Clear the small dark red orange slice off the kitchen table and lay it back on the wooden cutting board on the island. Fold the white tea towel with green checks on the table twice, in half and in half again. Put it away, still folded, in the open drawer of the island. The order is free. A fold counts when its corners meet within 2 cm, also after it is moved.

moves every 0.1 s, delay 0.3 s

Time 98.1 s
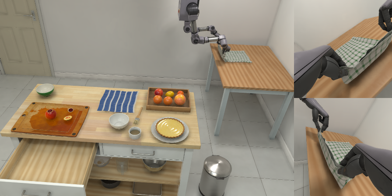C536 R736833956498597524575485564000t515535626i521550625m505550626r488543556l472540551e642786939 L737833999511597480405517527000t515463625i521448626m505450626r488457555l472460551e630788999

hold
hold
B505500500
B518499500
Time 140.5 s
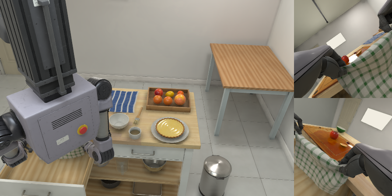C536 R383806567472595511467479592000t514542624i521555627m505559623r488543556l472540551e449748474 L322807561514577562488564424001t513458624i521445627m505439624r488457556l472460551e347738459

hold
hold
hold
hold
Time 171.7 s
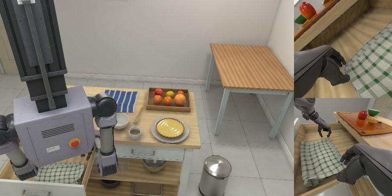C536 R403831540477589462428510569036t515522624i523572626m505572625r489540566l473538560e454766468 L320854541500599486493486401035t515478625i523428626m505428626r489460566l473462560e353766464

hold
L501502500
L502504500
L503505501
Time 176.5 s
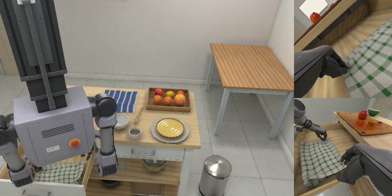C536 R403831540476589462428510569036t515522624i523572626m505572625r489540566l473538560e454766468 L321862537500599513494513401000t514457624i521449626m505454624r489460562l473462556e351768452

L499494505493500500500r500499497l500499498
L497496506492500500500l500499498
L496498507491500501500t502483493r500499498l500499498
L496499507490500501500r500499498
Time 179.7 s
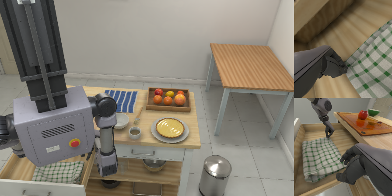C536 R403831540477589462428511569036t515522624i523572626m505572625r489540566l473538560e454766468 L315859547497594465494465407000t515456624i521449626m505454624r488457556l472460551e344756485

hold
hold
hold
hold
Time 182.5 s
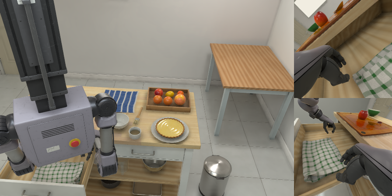C536 R403831540476589462428511569036t515522624i523573626m505572625r489540566l473538560e454766468 L313848553500600505494505400030t515476624i522431625m505431625r489460566l473463560e348765465

L504503491496498500500
L508506481492496500500
L513509473489495500500
L513511471488495500500
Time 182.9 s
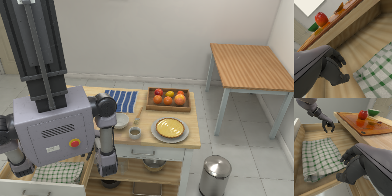C536 R403831540476589462428510569036t515522624i523572626m505572625r489540566l473538560e454766468 L313847552500600505494505400030t515476624i522431625m505431625r489460566l473463560e348766464

L511516473489495500500
L510519477491496500500
L506519487
L502516496498499501500
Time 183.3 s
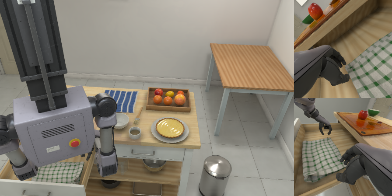C536 R403831540477589462428511569036t515522624i523572626m505572625r489540566l473538560e454766468 L318851541501599489501489401030t515476624i522431625m505431625r489460566l473463560e354767460

L499511503499500501500
L499506506
L499502507
L498500507
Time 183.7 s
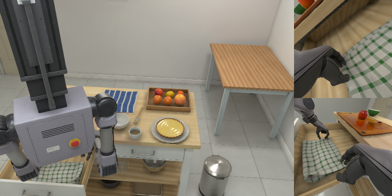C536 R403831540476589462428510569036t515522624i523572626m505572625r489540566l473538560e454766468 L320859536500599483504483402030t515476624i522431625m505431625r489460566l473463560e354766461

L498500507
L497501508
L497501508
L497501507
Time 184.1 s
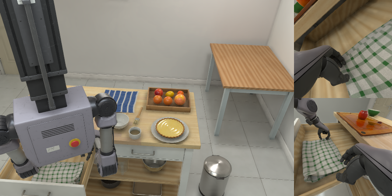C536 R403831540476589462428510569036t515522624i523572626m505572625r489540566l473538560e454766468 L319860538500598483504483402030t515476624i522431625m505431625r489460566l473463560e353765465

L498502505
L499503503
L499502501
hold
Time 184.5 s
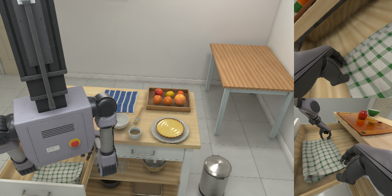C536 R403831540476589462428510569036t515522624i523572626m505572625r489540566l473538560e454766468 L318860541500598483504483402030t515476624i522431625m505431625r489460566l473463560e351764469

hold
hold
L500501500i500499500
L500502500i500498500
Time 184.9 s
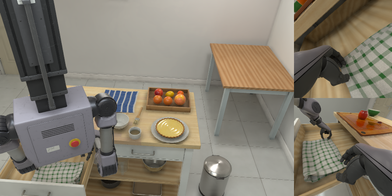C536 R403831540476589462428510569036t515522624i523572626m505572625r489540566l473538560e454766468 L318861542500598483504483402029t515476624i522431625m505431625r489460566l473463560e350764469

hold
Li500498501
L500498500
L500495500i500497501m500499501
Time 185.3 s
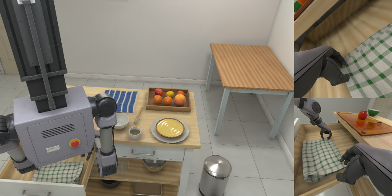C536 R403831540476589462428510569036t515522624i523572626m505572625r489540566l473538560e454766468 L318861542500598483504483402029t515476624i522432625m505431625r489460566l473463560e350764469

L500489500
L499483501501501500500i500499500
L496478505505506500500i500501500
L492476511509510500500
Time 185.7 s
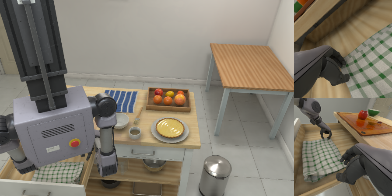C536 R403831540476589462428511569036t515522624i523572626m505572625r489540566l473538560e454766468 L318860542500598483504483402031t515476624i523430626m505430625r489460566l473463560e351765468

L489478515511508499500
L489483516511503499500
L493490511507500499500
hold
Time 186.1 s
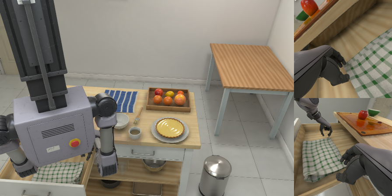C536 R403831540476589462428510569036t515522624i523572626m505572625r489540566l473538560e454766468 L316851545499600491495491401030t515476624i523430626m505430626r489460566l473463560e350766464

L500500501501500500500
hold
hold
hold
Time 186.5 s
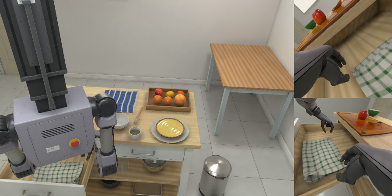C536 R403831540476589462428510569036t515522624i523572626m505572625r489540566l473538560e454766468 L313847549500600499494499400030t515476624i522430626m505430626r489460566l473463560e349766464

hold
L505505491498499500500
L510511483497497500500
L514517476496496500500
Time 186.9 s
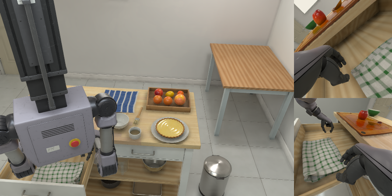C536 R403831540476589462428510569036t515522624i523572626m505572625r489540566l473538560e454766468 L313847549500600500494500400030t515476624i522430626m505430626r489460566l473463560e349766463

L512518478496497500500
L507518486497498500500
L503516496
L500513503
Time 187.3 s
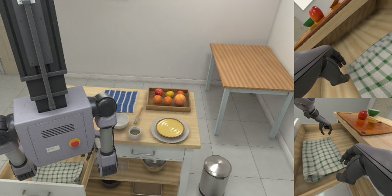C536 R403831540477589462428511569036t515522624i523572626m505572625r489540566l473538560e454766468 L317852542500600495497495400030t515476624i522430626m505430626r489460566l473463560e353767459

L499511506501500500500
L498508505502500500500
L497505505503500500500
L497504504503500500500
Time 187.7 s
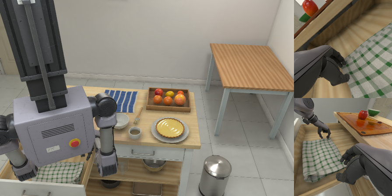C536 R403831540477589462428510569036t515522624i523572626m505572625r489540566l473538560e454766468 L318858541500600494499494400030t515476624i522430626m505430626r489460566l473463560e351766462

L498504503
L499503501501500500500
L500503500
hold
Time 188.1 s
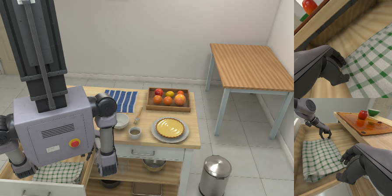C536 R403831540476589462428510569036t515522624i523573626m505572625r489540566l473538560e454766468 L317861543500600497499497400030t515476624i522430626m505430626r489460566l473463560e349766464

hold
hold
L500502499501500500500t500497500i500504500m500504500
L500502498502500500500t500496500i500505500m500505500
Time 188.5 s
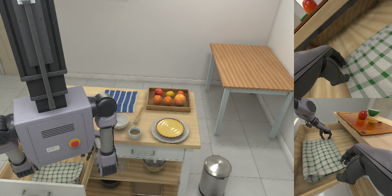C536 R403831540476589462428510569036t515522624i523572626m505572625r489540566l473538560e454766468 L317862543500600498499498400030t515476624i522431626m505431625r489460566l473463560e349766464

L500502497t500496500
L500502496t500499500i500502500m500501500
Lt500493499i500505499m500504499r500500499l500500499
Lt501487497i499508498m500507498r500500497l500500497
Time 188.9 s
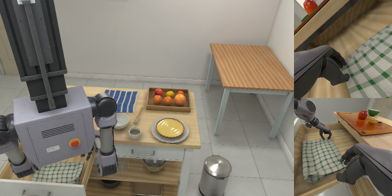C536 R403831540476589462428510569036t515522624i523573626m505572625r489540566l473538560e454766468 L317862543500600500499500400024t515474624i522434626m505434626r489460566l473463560e349766463

Lt501483495i499510497m500509497
Lt501489497r500500497l500500497
Lt500498500i500503500m500502500r500500497l500500498
Lt500504502i500500501m500499501l500500498
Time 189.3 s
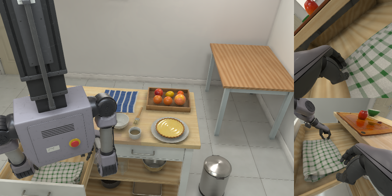C536 R403831540476589462428510569036t515522624i523572626m505572625r489540566l473538560e454766468 L317862542500600500499500400010t516465623i522439625m505440624r489460564l473463558e349766463

Lt500505502r500500497l500500498
Lm500499501r500499498l500499498
Lt499503501l500499499
Lr500499501l500499500
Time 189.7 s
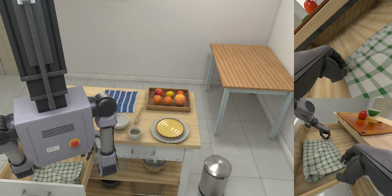C536 R403831540476589462428510569036t515522624i523572626m505572625r489540566l473538560e454766468 L317862542500600500499500400003t516461622i521443624m505443624r489460560l473463555e349766463

Lt499503501r500500502l500500502
Lm500499501r500501503
Li500499501l500500502
L500501500499500500500t500505501i500495501m500495501r500501503l500500502
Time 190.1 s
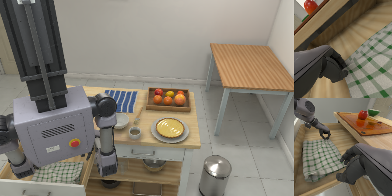C536 R403831540476589462428510569036t515522624i523572626m505572625r489540566l473538560e454766468 L317862542500600500499500400006t515464623i521443624m505443624r488459559l473462554e349766463

L500501501t500510501i501490501m500490501r500500503l500501503
L501501502t500511501i501487501m500488501r500500504l500501503
L501501502t500510501i501488501m500489501
L501501502t500508500i501490500m500492500
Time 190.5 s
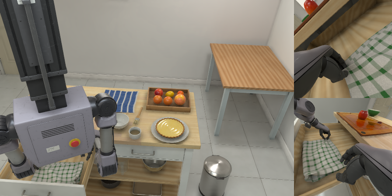C536 R403831540476589462428510569036t515522624i523572626m505572625r489540566l473538560e454766468 L317862542500600499499499400010t515466624i521442625m505441625r489460563l473462557e349766463

L500501502t500507500i501491500m500494500
Lm500495501
hold
Lt500497500m500499501
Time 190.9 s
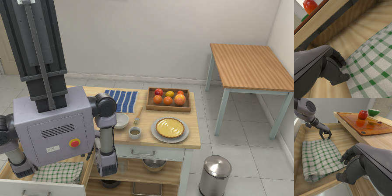C536 R403831540476589462428510569036t515522624i523572626m505572625r489540566l473538560e454766468 L317862543500600499499499400031t515476624i522431625m505430625r489460566l473463559e349766464

Lt501489498i500503500m500503499r500500498l500499499
Lt501483496i499507499m500507498r500500497l500500497
Lt501483496i499508499m500507498
Lt501490498r500500497l500500498
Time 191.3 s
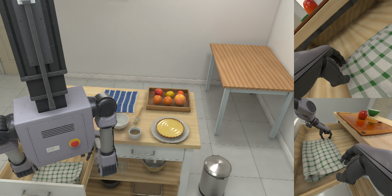C536 R403831540476589462428510569036t515522624i523572626m505572625r489540566l473538560e454766468 L317862543500600499499499400035t515477624i523427625m505428625r489460566l473463559e349766464

Lt500497500m500503500r500500497l500500498
Lt500502502m500501501l500500498
Lt499505502i500500501m500500501r500500497l500500498
Li500500501l500499498
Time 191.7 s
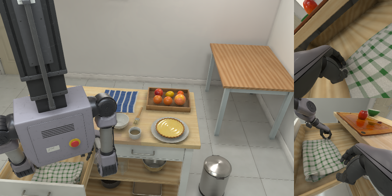C536 R403831540476589462428510569036t515522624i523572626m505572625r489540566l473538560e454766468 L317862543500600499499499400011t516461621i522434624m505435623r489460562l473462556e349765464

Lr500499498
Lt500503501r500499500l500499500
Lm500499501r500499501l500500501
Lt500503501i500499500r500500502l500500502
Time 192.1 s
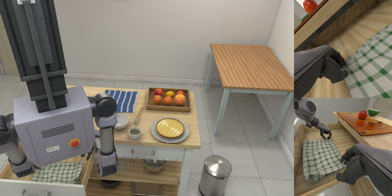C536 R403831540476589462428510569036t515522624i523572626m505572625r489540566l473538560e454766468 L317862543500600499499499400015t516465623i522434625m505436624r489460559l473462553e349765464

Lr500501503l500500502
Lr500501503l500500502
Lt499502501l500501502
Lr500500502
